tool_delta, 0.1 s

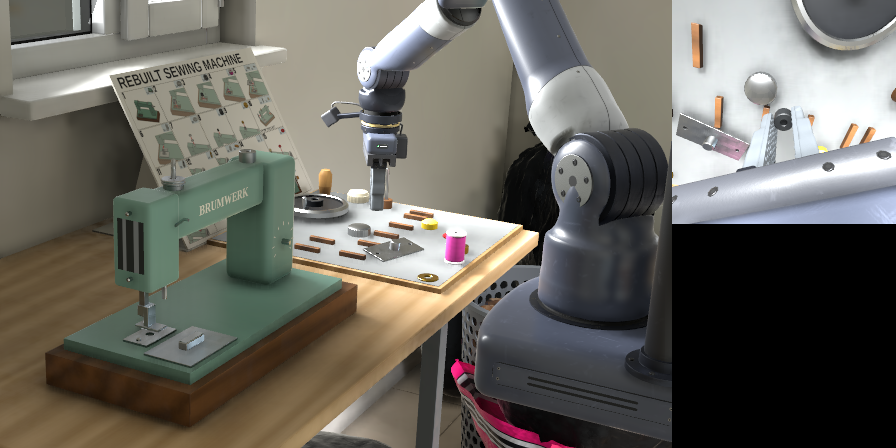R 88 495 1747, 0 100 0, -4 0 100, 19. Base. Camera 558, 1 29 96, 100 -4 0

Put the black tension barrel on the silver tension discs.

R517468468500500499481 B500500500
